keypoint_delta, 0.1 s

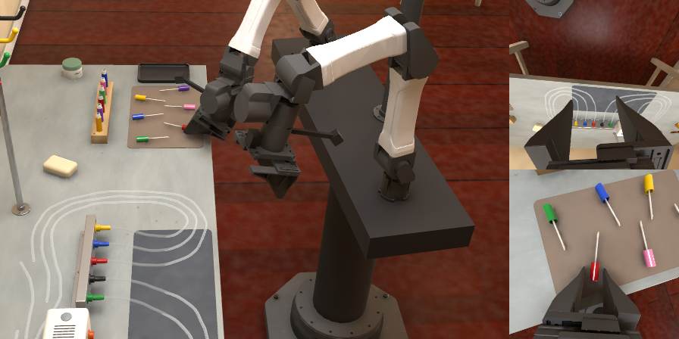R -110 1149 1615, -43 90 13, 29 0 96, 32. L 94 966 1178, -26 96 -8, 30 0 -95, 75. Camera 1163, 3 62 78, 100 -5 0

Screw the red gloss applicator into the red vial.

R500500500505499517494500481 L500500500500500500500500500
